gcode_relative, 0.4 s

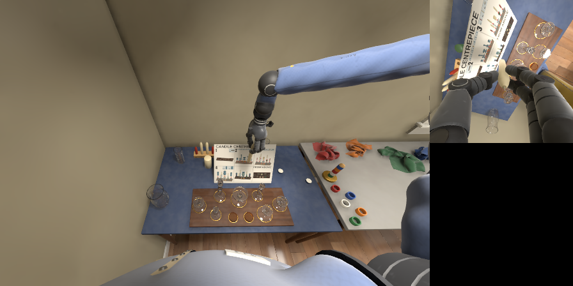R 651 -217 387, -1 0 -100, -95 -31 1, 10, tips 0 -16 176, 15 17 177, -15 15 177. Base. Camera 138 -8 984, 68 0 -74, -1 -100 0

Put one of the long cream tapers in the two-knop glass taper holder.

G91 G1 X-77.2 Y-37.3 Z-31.0 A0.0 B0.0 C0.0 S0.0
